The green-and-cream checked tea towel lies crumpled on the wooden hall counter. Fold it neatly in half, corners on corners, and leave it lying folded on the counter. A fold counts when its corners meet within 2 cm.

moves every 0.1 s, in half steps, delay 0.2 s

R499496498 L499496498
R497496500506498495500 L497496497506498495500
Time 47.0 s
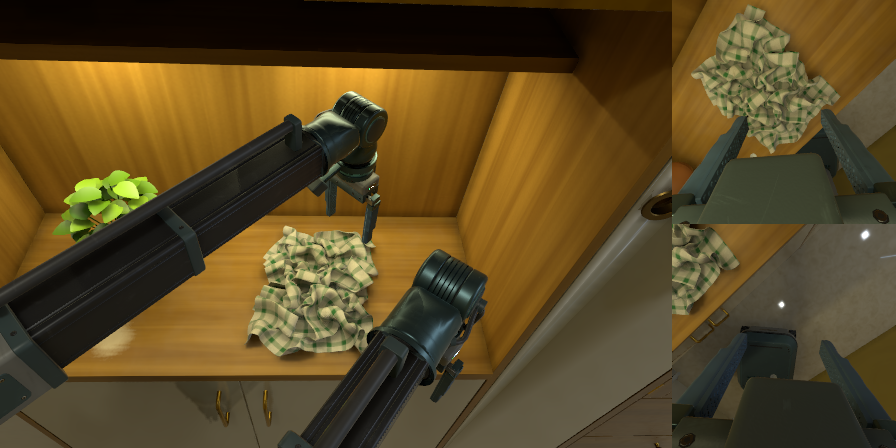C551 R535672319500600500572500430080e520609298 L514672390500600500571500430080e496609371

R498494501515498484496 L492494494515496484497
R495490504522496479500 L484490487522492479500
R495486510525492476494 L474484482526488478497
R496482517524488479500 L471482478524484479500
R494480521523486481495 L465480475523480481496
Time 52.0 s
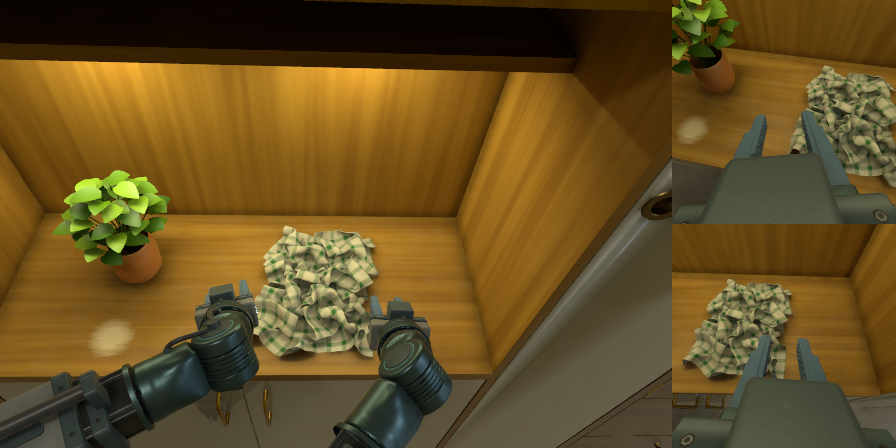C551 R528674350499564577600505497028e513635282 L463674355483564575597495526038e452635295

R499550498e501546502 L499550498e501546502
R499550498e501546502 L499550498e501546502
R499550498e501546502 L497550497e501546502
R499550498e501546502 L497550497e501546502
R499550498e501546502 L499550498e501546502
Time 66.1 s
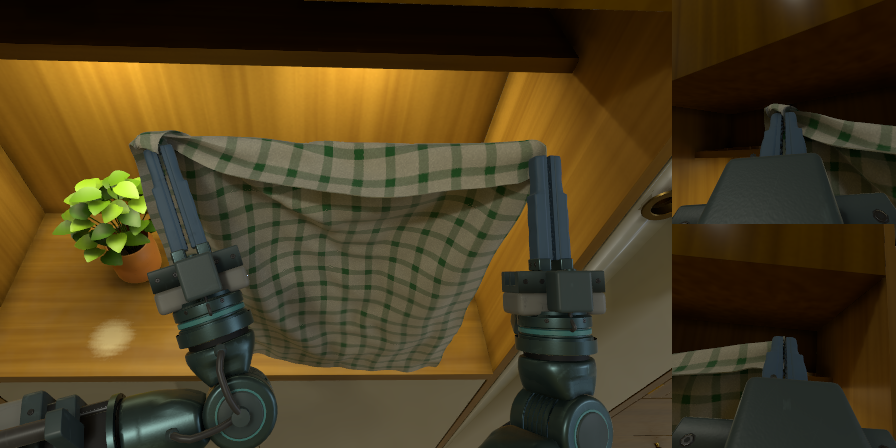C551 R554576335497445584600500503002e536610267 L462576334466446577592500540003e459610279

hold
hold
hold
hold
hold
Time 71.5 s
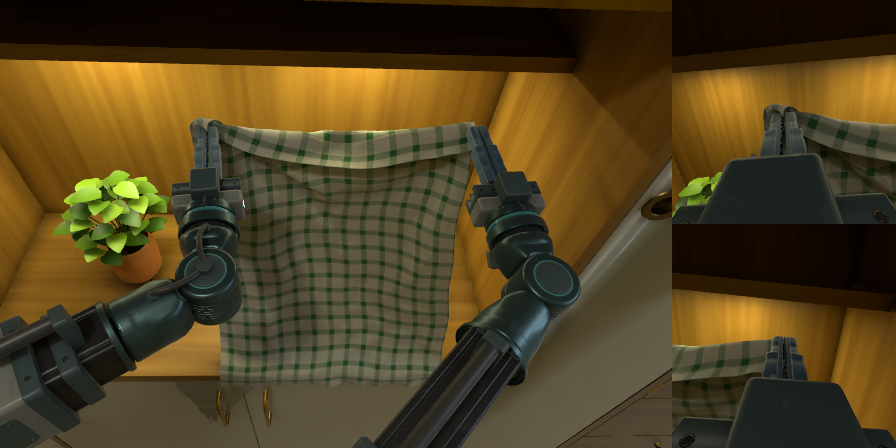C551 R553607384487496599599500513002e544610303 L462611384485502599599500515003e450610306

R497554586475498495500 L498554584473504496500
R498552584473502496500 L498554584473504496500
R498552584473504496500 L496554582473504496500
R498554581473504496500 L496554582472504498500
R498552581473506496500 L497554579472504498500
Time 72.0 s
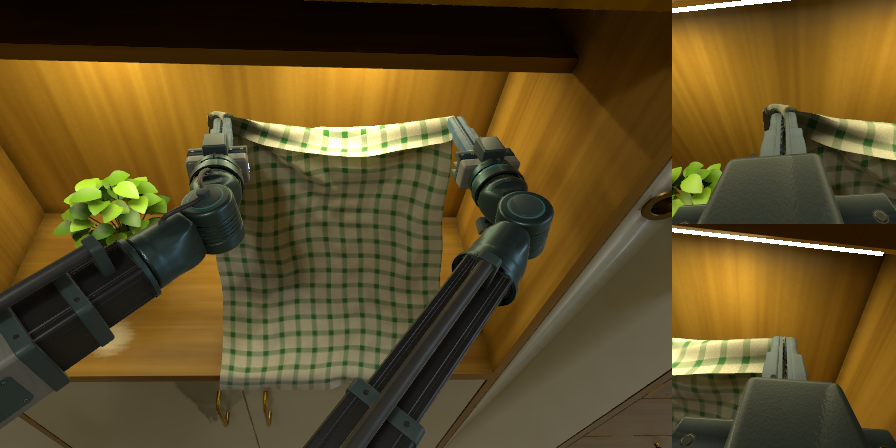C551 R553622407487518597599500513002e546610326 L461626407489525596599500511003e450610328

R497550576475506498500 L498552575473504496500
R498544565476504497500 L498544565476504497500
R499536554479504497500 L499538554477504498500
R499530545483504499500 L499532545480502498500
R498526538484502500500 L500528540483502499500
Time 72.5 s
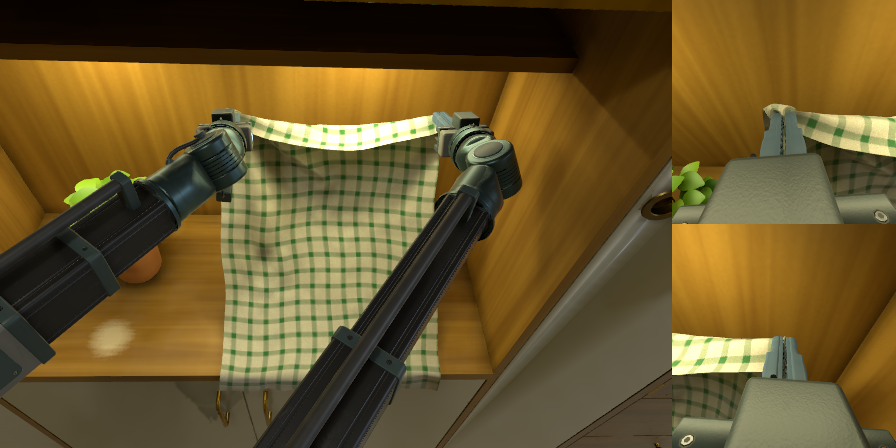C551 R552635427492539592600500509002e545610347 L461639426493546589600500508003e450610349

R501514523489502499500 L500516524
R500502506
L498496494500500500500
hold
L500496497
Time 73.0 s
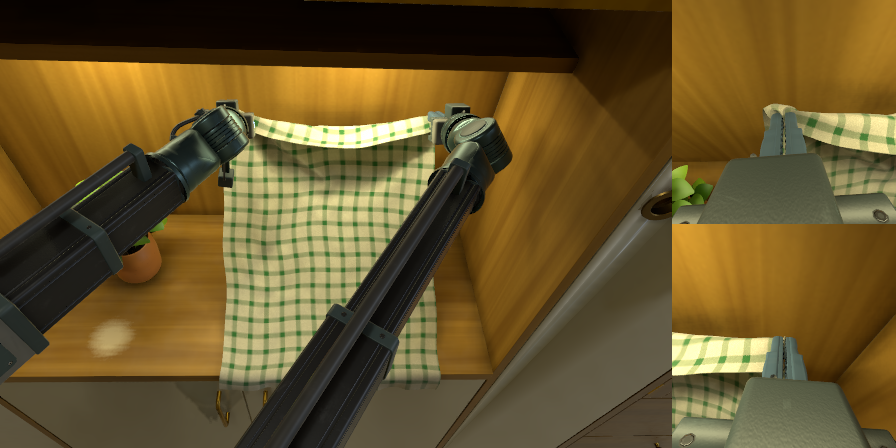C551 R552639432493546588600500508002e544610355 L461643432494553585600500507003e450610357

hold
hold
hold
hold
hold
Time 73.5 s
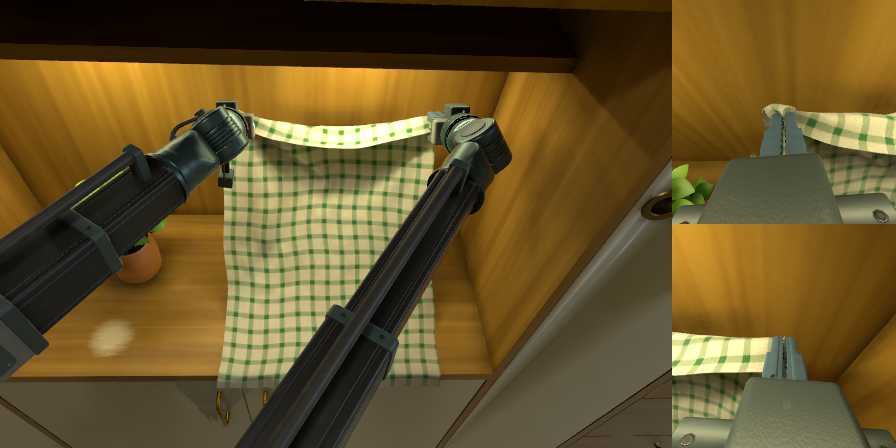C551 R552639432493546588600500508002e544610355 L461643432494553584600500507003e450610357

hold
hold
hold
hold
hold
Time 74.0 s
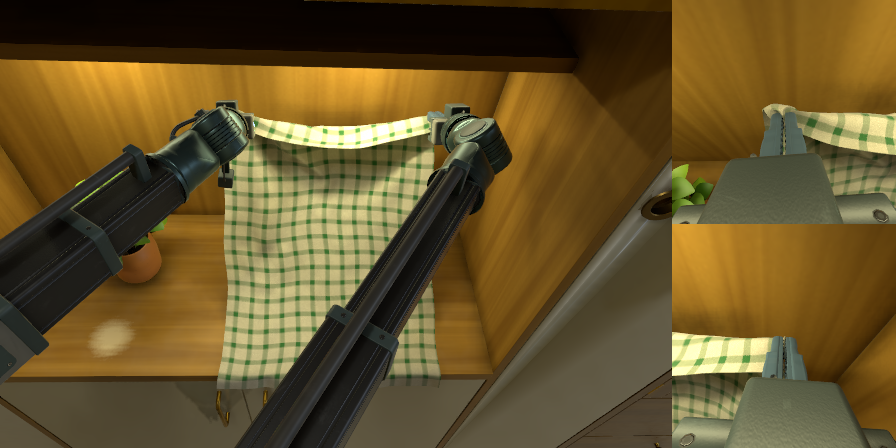C551 R552639432493546588600500508002e544610355 L461643432494553584600500507003e450610357

hold
R500484503506500500500 L498484501506500500500
R498472507511500501500 L498474507511500501500
R499466508514498501500 L499468508514500501500
R501468507514500501500 L501470507514500501500
R501478504508500501500 L500478503
R499488498504500499500
hold
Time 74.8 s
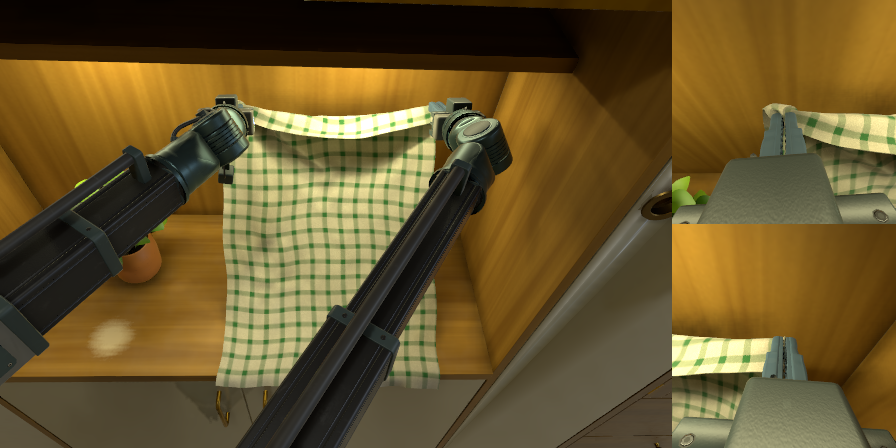C551 R552634435492537592600500508002e544610355 L461638434493545589600500507003e451610356

hold
hold
hold
hold
hold
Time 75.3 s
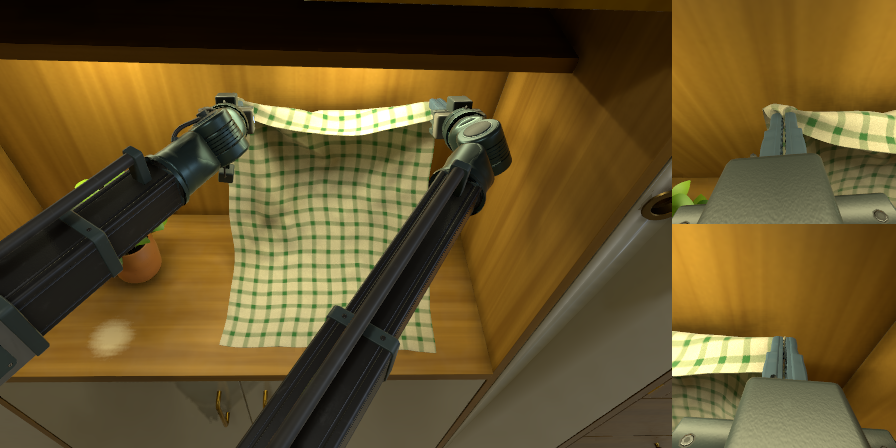C551 R552633435493537593600500508002e544610354 L461638434493544589600500507003e450610356

hold
hold
hold
hold
hold
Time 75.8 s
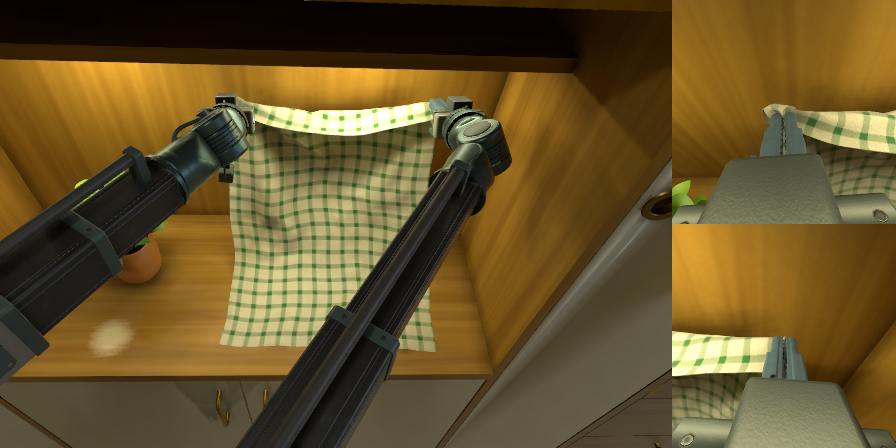C551 R552633435493537593600500508002e544610354 L461638434493544589600500507003e450610356

hold
hold
hold
hold
hold
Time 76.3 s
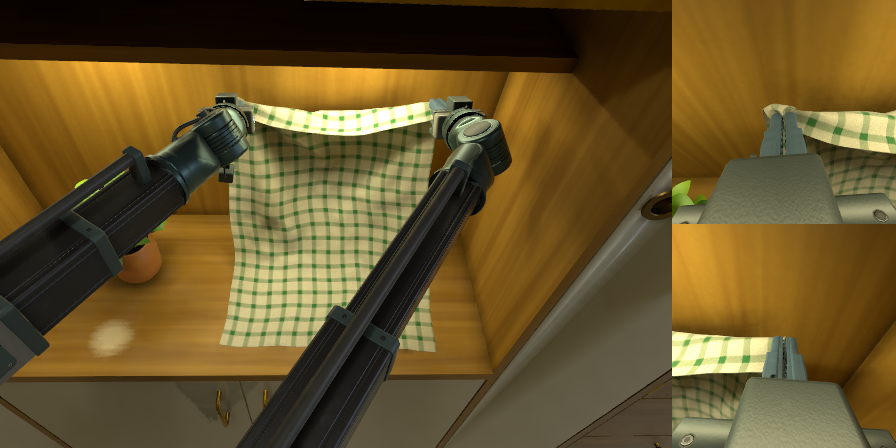C551 R552633435493537593600500508002e544610354 L461638434493544589600500507003e450610356

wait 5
R499496498 L499496498
R499502498e503506503 L499502498e501506502
R499510498e501514502 L500510497e500514500
R500520497e501524502 L500520497e500524500
R500528497e501532502 L500528497e500532500
R500536497e501540502 L497536497e500540500
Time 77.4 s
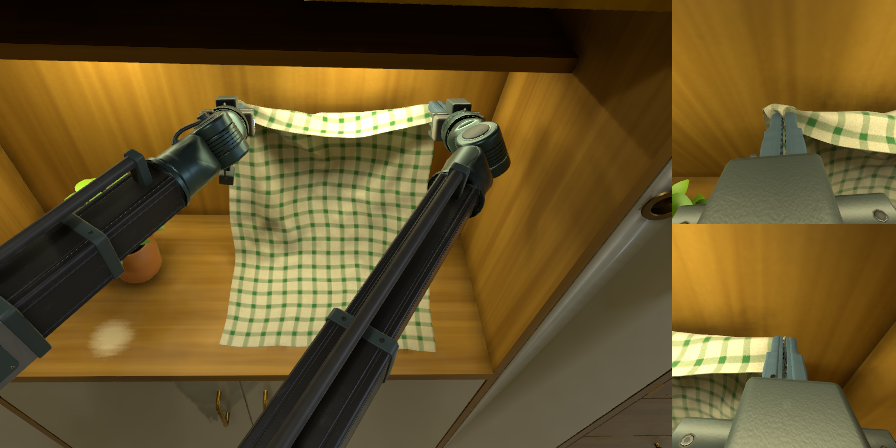C551 R552636435493537593600500508002e544612355 L461641434493545589600500507003e451612356

R497544497e501544502 L497542497e498544501
R497550497e501546504 L499550498e500546503
R499554498e501546504 L500554497e501546504
R500552497e504546505 L500552497e501546504
R500546497e503546503 L500546497e501546502
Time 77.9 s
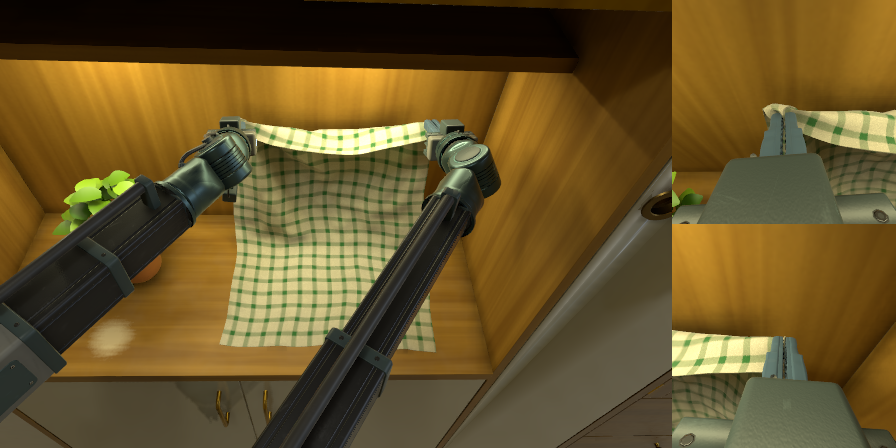C551 R552649435493538592600500508002e544624355 L461653434493546589600500507003e450624357

R499546496e501546502 L500548497e500546503
R500546497e501546502 L499546496e500546500
R499546498e503546503 L497546497e500546500
R499546498e503546503 L499546498e500546503
R499546498e501546502 L500546497e500546503
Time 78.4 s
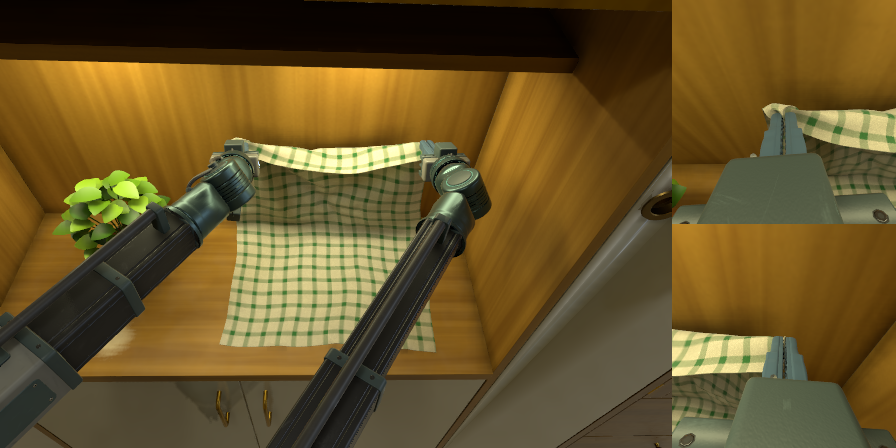C551 R552661435493538592600500508002e544637355 L461666434494546589600500507003e450637357

R500546497e501546502 L500546497e501546502
R500546497e501546502 L500546497e501546502
R499548496e501546502 L499546498e500546503
R500546497e501546502 L499546498e500546503
R499546498e501546502 L499546498e501546502
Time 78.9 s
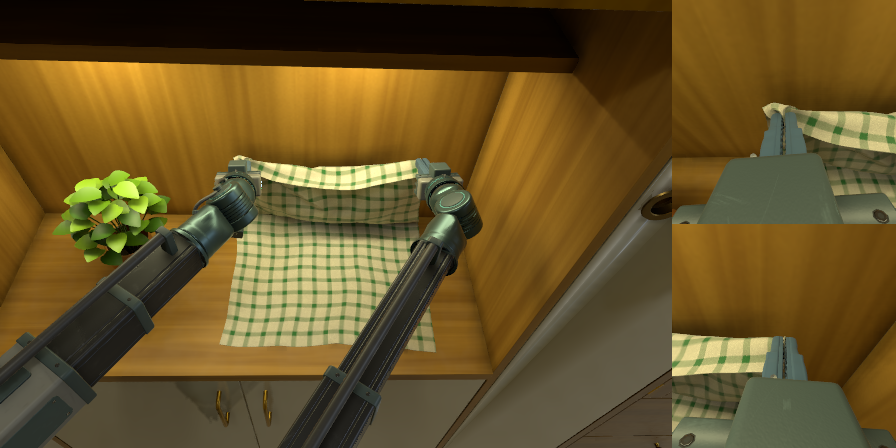C551 R552674435493538592600500508002e544649355 L461678434494546589600500507003e450649357

R499546498e501546502 L500546497e500546500
R499548498e501546502 L500548497e501546502
R500548497e501546502 L500548497e501546502
R500548497e501546502 L499548498e500546503
R499546496e501546502 L497546497e498546501
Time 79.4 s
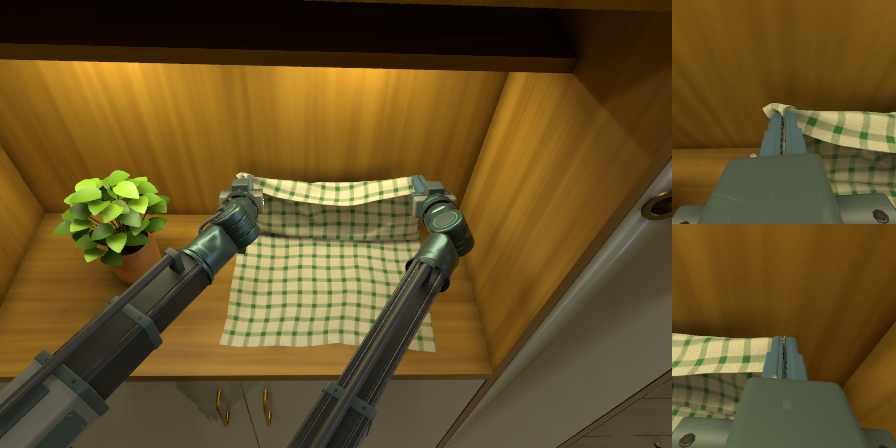C551 R552686435493539592600500508002e544662355 L461691434494546589600500507003e451662357

R497546497e501546502 L497546497e500546500
R499544498e501546502 L500544497e500546500
R499546498e503546503 L502546499e501546502
R500544497e501546502 L500544497e501546502
R500538497e503546500 L500538497e499546498
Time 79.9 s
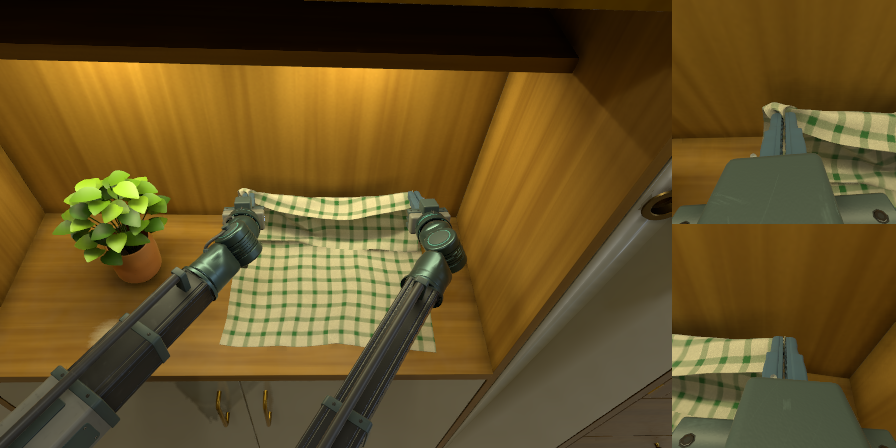C551 R552699435493538592600500508002e544674355 L461703434494546589600500507003e450674357

R500528497e502540499 L500528497e500540497
R499518498e503526500 L499518498e500526500
R499506498e501512502 L499506498e498512501
hold
hold
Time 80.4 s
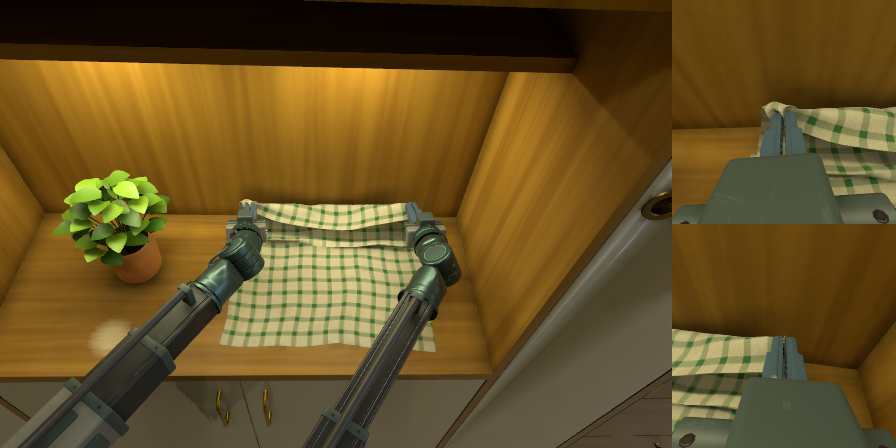C551 R552706435493537593600500508002e544683354 L461711434493544589600500507003e450683356

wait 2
R502488475504500502500 L500482476507500499500
R504480449508500501500 L501468452514502501500
R505474417510502499500 L502458422520502502500
R505476398510502499500 L502458407520502502500
R506482390507502502500 L504466397514502501500
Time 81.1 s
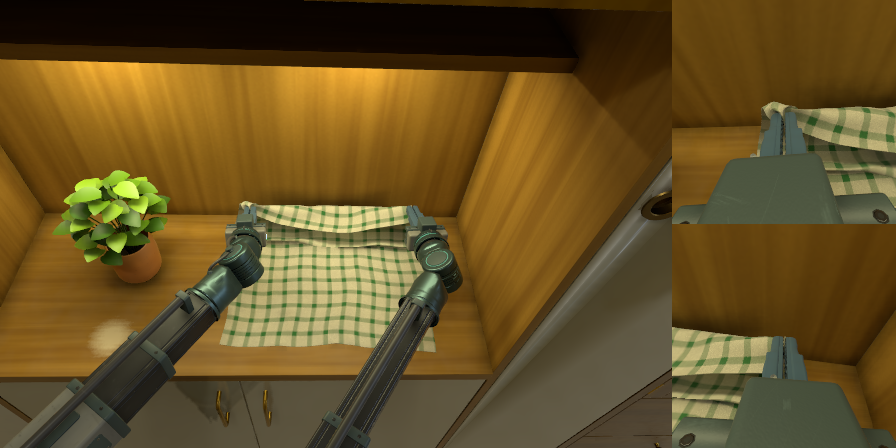C551 R553704428493534594600500508002e544683345 L461707428494539592600500506003e450683346

R507492389503502500500 L504480397508502501500
R506506393497504500500 L505498401500502500500
R507518397489504499500 L503516405492504499500
R506534403482504500500 L504536410482504500500
R506546408476502500500 L503548414476504500500
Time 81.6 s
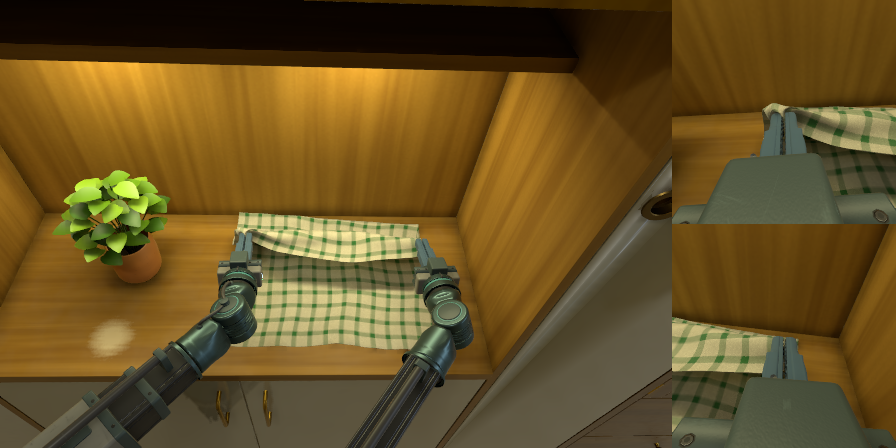C551 R555703400495532595600500505002e542683318 L462703401495532595600500505003e447683322

R505550420475502498500 L503550426475502498500
R505548432473502499500 L502548438475502498500
R503548445472502501500 L503548448472502501500
R502550451470502499500 L501552452470502499500
R502550456469502498500 L500552457467502499500
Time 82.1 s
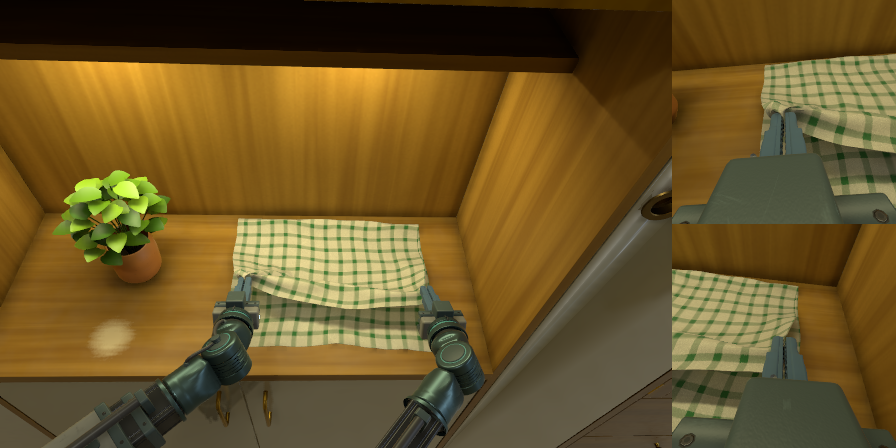C551 R556716378498553585600500502002e542683305 L463716381498553585600500502003e445683311

R502546462470502499500 L500546466470502499500
R500528476479502500500 L500528479482500500500
hold
hold
L497498500500500500500
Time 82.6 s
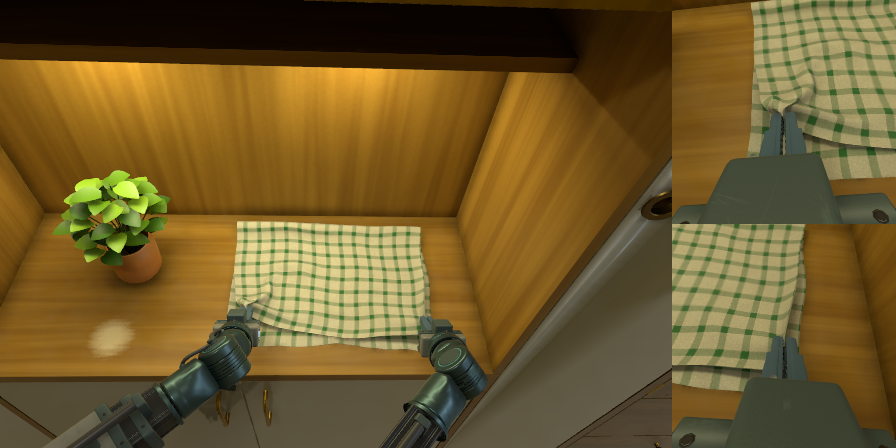C551 R557726370499569573600500501002e541683305 L464726374499568573600500501003e445683311

hold
R499496498
hold
hold
R499498490 L500498484
R500500479 L501500470499500498500
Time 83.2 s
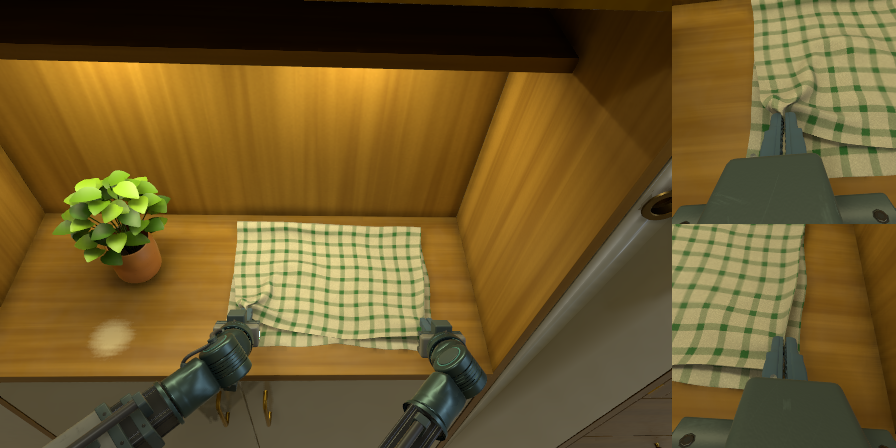C551 R557726370499569573600500501002e541683305 L463726374499569573600500501003e445683311

R502504472494500500500 L500506463494500500500
R501510473490500501500 L499514464489502499500
R499520480484500500500 L499522474483502499500
R498526488480500498500 L500528484479500500512
R499518496486500499500 L500520494
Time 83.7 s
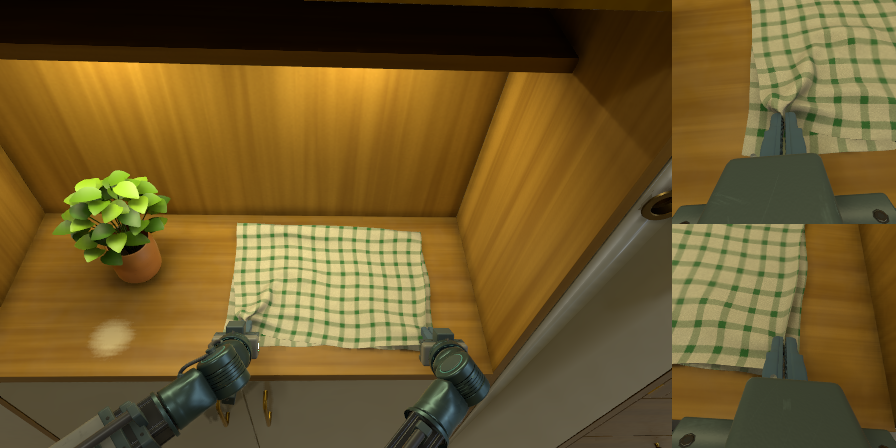C551 R557729365499574568600500501002e541683303 L464729366500574568600500501003e444683307

L499506498494500500500
L497500497
hold
hold
L497496500500500500515
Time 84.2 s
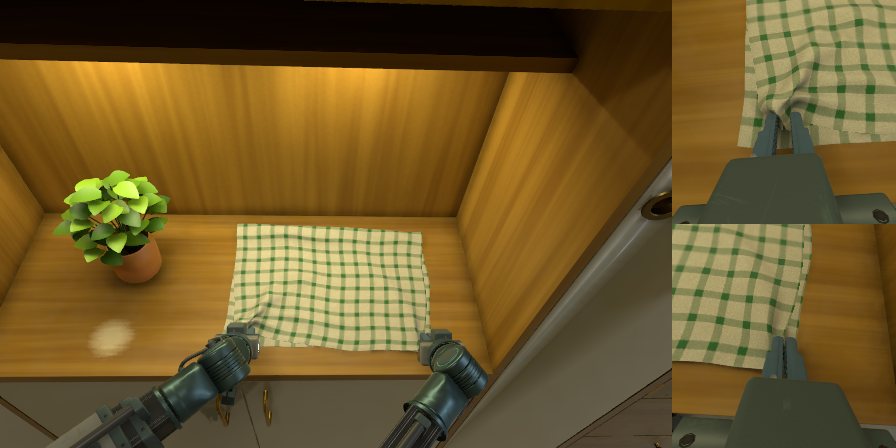C551 R557732364500578563600500501002e541683305 L464732366500578563600500501015e445683309

L492496499500498500500
L484496500500496500517
L480498498
L480498498500496500517
L480496498500496500500
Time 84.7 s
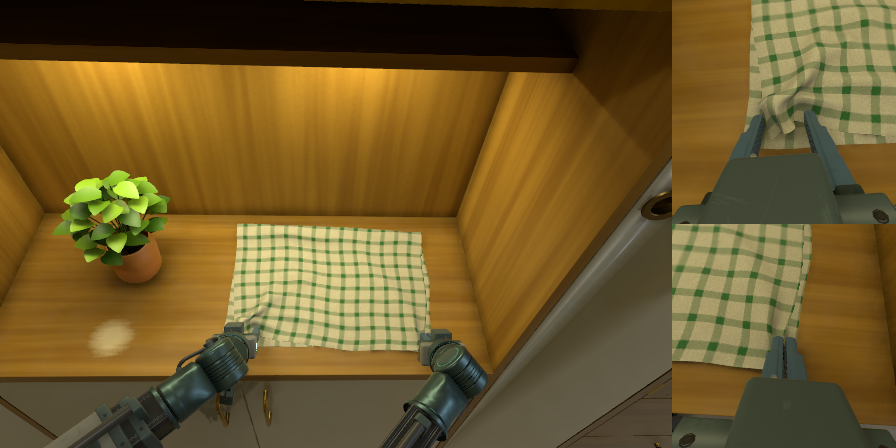C551 R557732364499577563600500501002e541683305 L461732366498578563600500503045e443683309

L483496499500496500500
L489496499
hold
hold
hold
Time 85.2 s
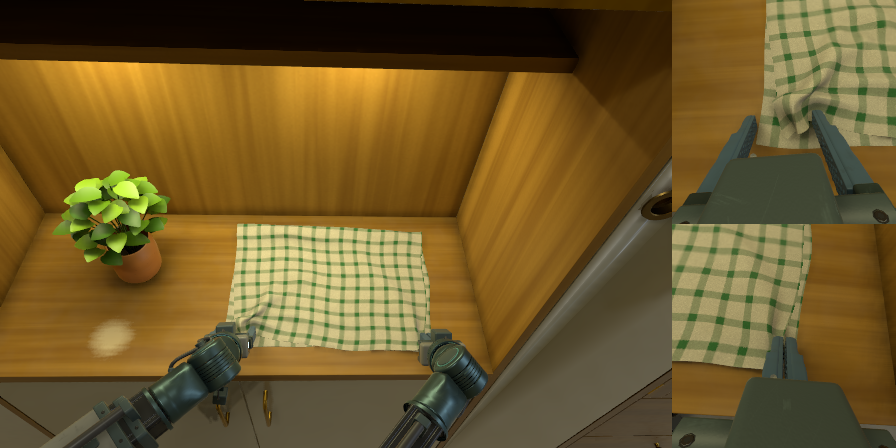C551 R557732364499577563600500501002e541683305 L458732366497578563600500505060e441683309

L490498501498496501488
L481500503497492500477
L474498501499486498500
L472498495500482500471
L471496491500478500500
L472496489500476500500
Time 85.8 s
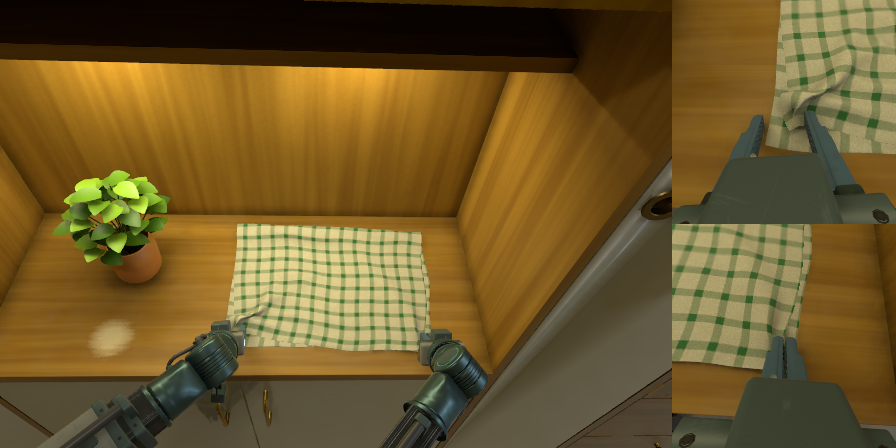C551 R557732364499577563600500501002e541683305 L453732366491578561599500514030e440683310

L477492485504474502500
L483484480508474503500
L490474477515478505500
L496470480518482506500
L500476487512490505500
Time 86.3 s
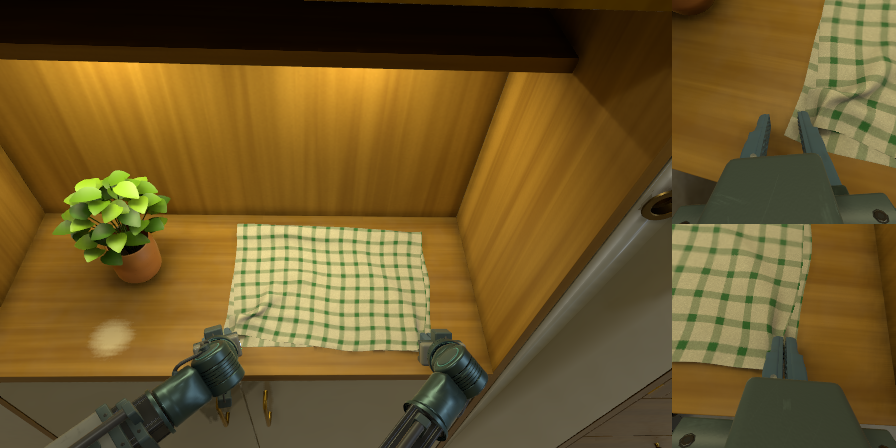C551 R557732364500577563600500501002e541683305 L448730362476574563594500535029e443683306

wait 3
L499498498
hold
L500498497
hold
hold
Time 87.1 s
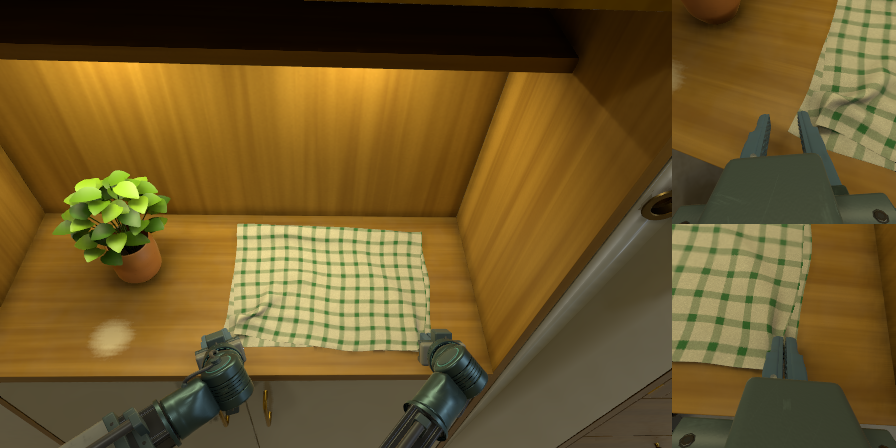C551 R557732364499577563600500501002e541683305 L449727360472570565592500539029e446683304

hold
R499498498497500500500 L502502512497508497500
R499500498 L505508522495516497500
R499502498497500500500 L505514522489518496500
R499502498497500500500 L506518513486518496500
R499500498496500501500 L505516506486516496500
R499502498 L503514503489512496500
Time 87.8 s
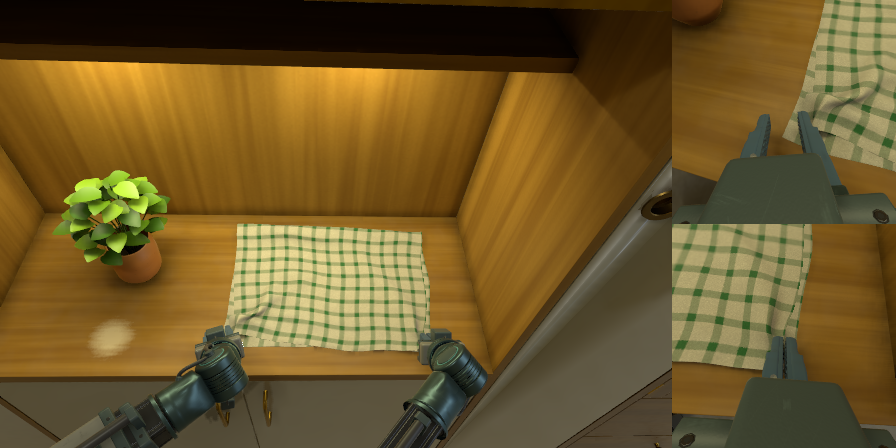C551 R557732364500578562600500501002e542683306 L450730364480575564595500530029e442683308

L500510500493508498500
hold
R499500498
L500498500
hold
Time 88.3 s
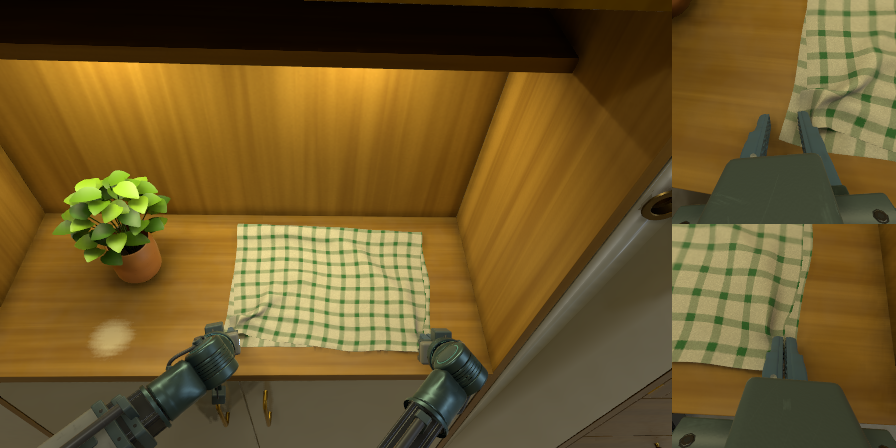C551 R557733364499579561600500501002e542683306 L450733365486579560598500522029e440683310

hold
hold
L500498500
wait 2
L495498497499494498500
L486500493499488498500
L482498492500486500500
L482498492498486501500
L484498490498484501500
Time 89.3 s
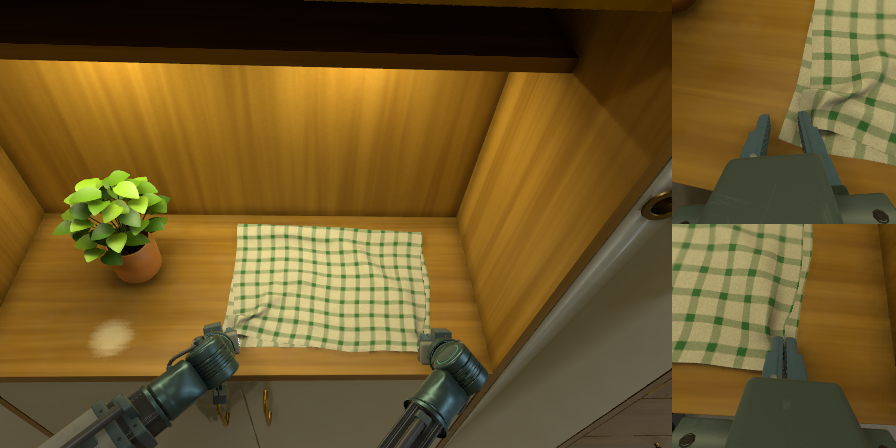C551 R557733364499579561600500501002e542683306 L448733364483579559596500528030e440683310

L484498490500486500500
L489498493500492500497
hold
hold
L499498498
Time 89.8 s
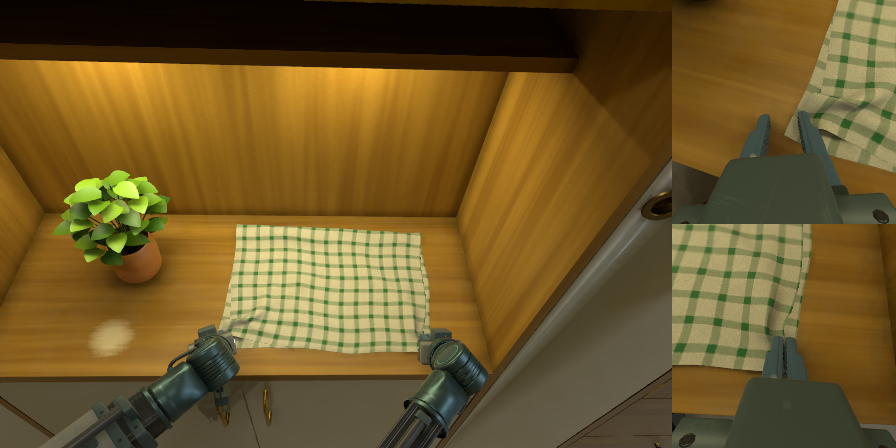C551 R557733364499579561600500501002e542683306 L446733362478579557593500537029e441683310

hold
hold
hold
L493498495500492500500
L488498489500486500500
L487492488504486502500
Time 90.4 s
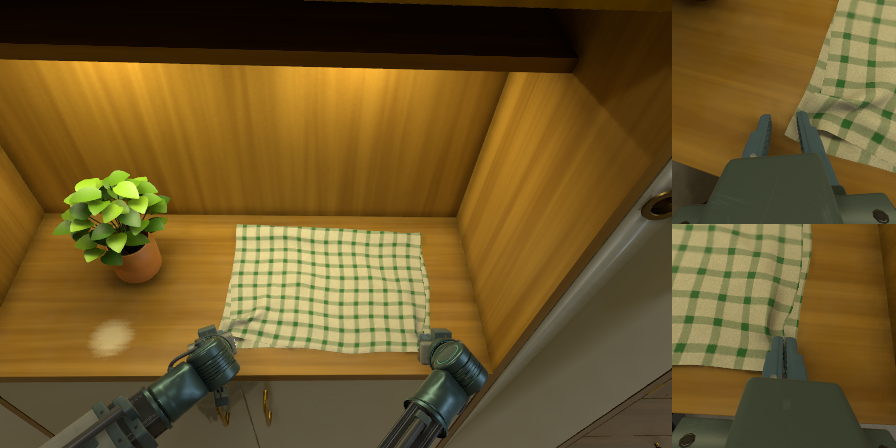C551 R557733364499579561600500501002e542683306 L445733362476579556592500540027e441683310

L491484489510488505500
L498472488515488508500
L504466486519490510500
L504474489514494507500
hold
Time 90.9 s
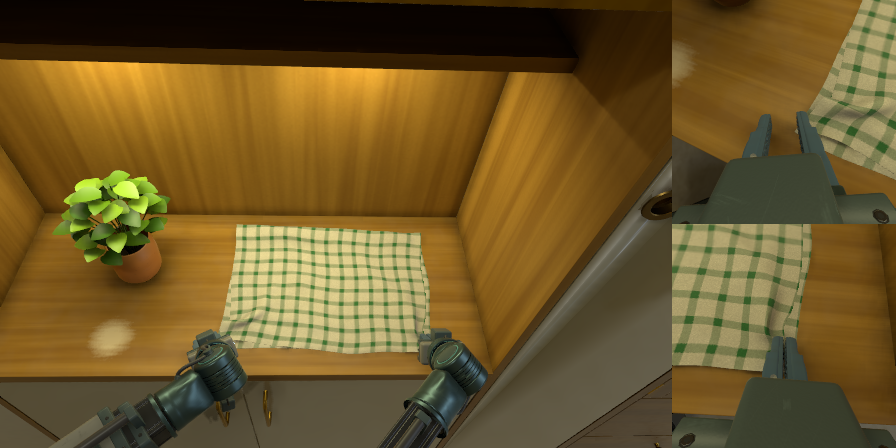C551 R557733364499579561600500501002e542683306 L444728359466572561587500549027e445683305

hold
hold
R499496498502498499500
R499492498504498499528
hold
hold
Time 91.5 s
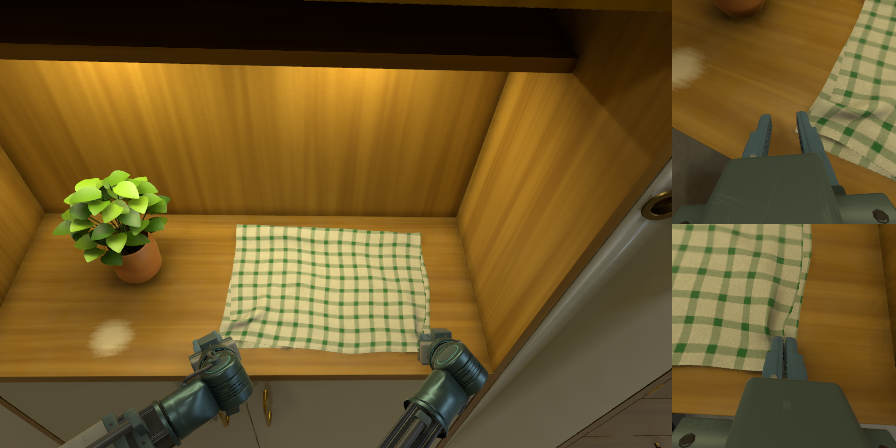C551 R557732364499578562600500501002e542683306 L444727359465570562587500550027e446683304

hold
hold
hold
R500496497 L499496498
R510498494 L499492496501500502500
R521498487497500500500 L500488494505498503500
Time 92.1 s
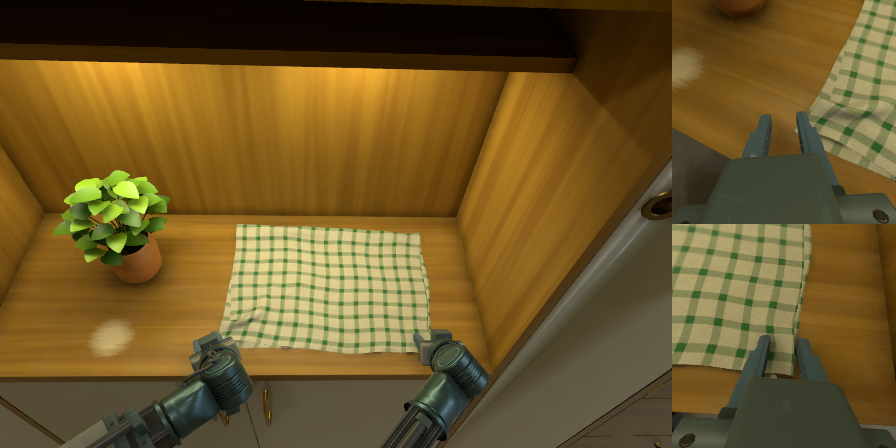C551 R557732364499578563600500502030e542683305 L444727359465570562587500550027e446683304

R530498482 L502484493507498505500
R533498483 L502484493507498505500
R531496481 L503482492510498505500
R530494480503502500500 L505478490511498507500
R519482473511500501500 L507468486515500508500
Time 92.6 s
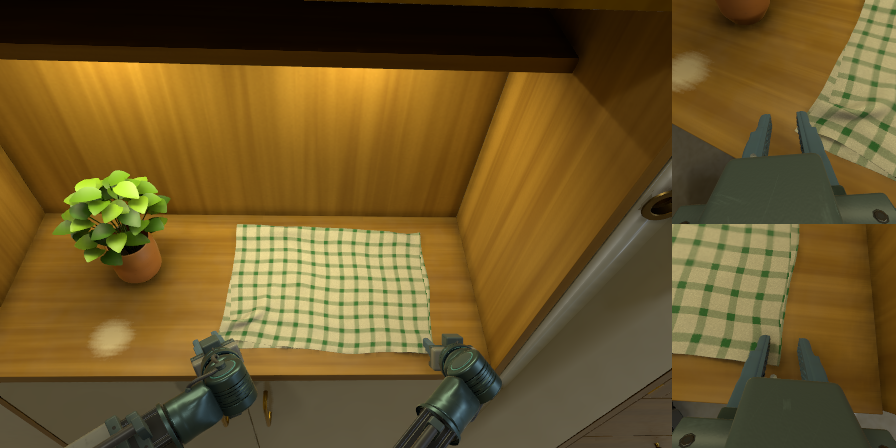C551 R564732361499579562600500502030e548683303 L445724357462566565586500551027e448683302

R508466469521500500500 L506462482518498508500
R500452463528500499500 L507462481516498510500
R493444461533500498500 L507464484516500510500
R488440458534500500500 L505468488515500508500
R482438457534500500500 L504472489511500507500
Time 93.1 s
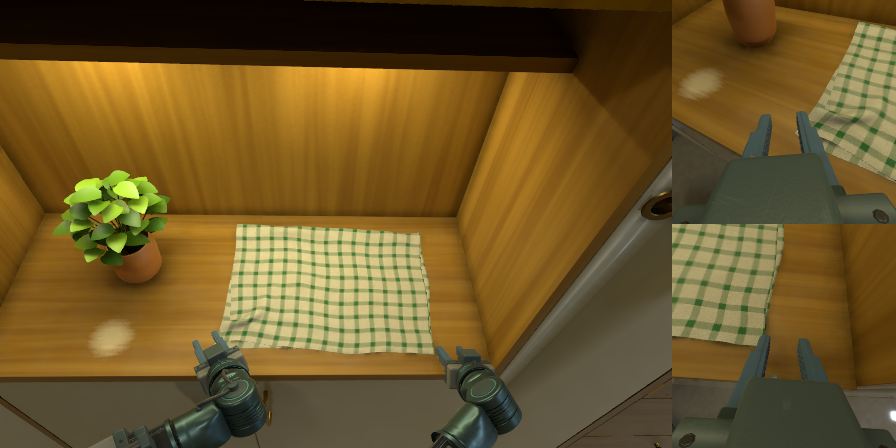C551 R567725353499568574600500501030e549683288 L447717354456554572586500552027e452683295

R479442463530500501500 L503480492507500505500
R480452470524500500500 L500488494504500502500
R486470483516500500500
L497496500500500500500
hold
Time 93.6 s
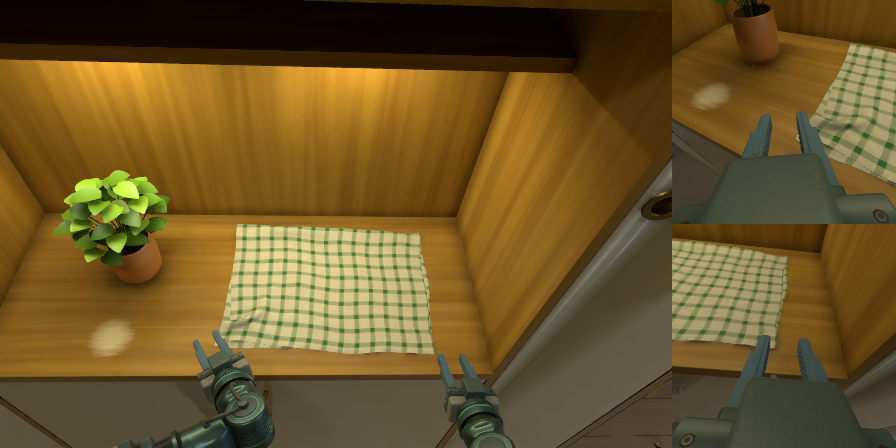C551 R563712344499546589600500501030e544683272 L448712351454546576586499552027e453683292

R498498501500500500500
L499498498
R499496498
hold
L497498497
